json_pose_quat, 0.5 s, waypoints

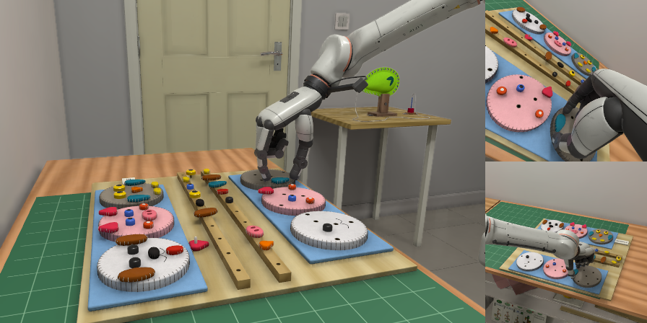R 553 -319 56, 4 0 -100, 100 -1 4, 26, tips 21 34 177, 21 100 178, 9 62 105, -14 57 94, -31 56 84. Base. Camera 909 497 321, -30 -92 -26, -95 31 1
{"arm": {"position": [0.553, -0.319, 0.056], "rotation": [0.014, 0.711, 0.703, 0.015], "gripper": 0.026, "thumb": [0.021, 0.034, 0.177], "index": [0.021, 0.100, 0.178], "middle": [0.009, 0.062, 0.105], "ring": [-0.014, 0.057, 0.094], "little": [-0.031, 0.056, 0.084]}, "base": [0.000, 0.000, 0.000]}

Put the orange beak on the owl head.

{"arm": {"position": [0.587, -0.252, 0.081], "rotation": [0.015, 0.708, 0.706, 0.015], "gripper": 0.021, "thumb": [0.021, 0.036, 0.176], "index": [0.021, 0.097, 0.178], "middle": [0.009, 0.062, 0.106], "ring": [-0.014, 0.057, 0.093], "little": [-0.030, 0.056, 0.084]}}
